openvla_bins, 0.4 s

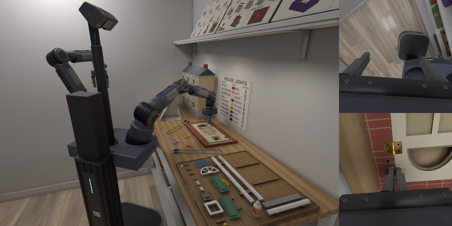R 325 76 1496, 3 95 32, -97 11 -24, 4. L -525 -206 1407, 3 95 32, 94 8 -34, 110. Base. Camera 1471, -3 -95 -32

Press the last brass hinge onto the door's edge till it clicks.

128 128 128 128 128 128 45 128 128 128 128 128 128 255 128 128 128
